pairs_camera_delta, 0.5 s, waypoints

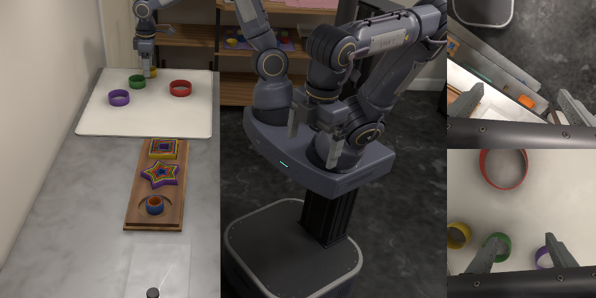R -269 -287 1587, -4 80 59, 3 59 -80, 70. L 184 -4 928, -4 80 60, 54 52 -66, 110. Base. Camera 833, 4 -80 -60

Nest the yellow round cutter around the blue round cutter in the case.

R: position x=-19 y=-59 z=+104 rotation rx=+0.3 ry=+0.0 rz=+0.1 | L: position x=+0 y=+0 z=+0 rotation rx=+0.0 ry=+0.0 rz=+0.0 | base forward=+0 left=+0 turn_left=+0.0
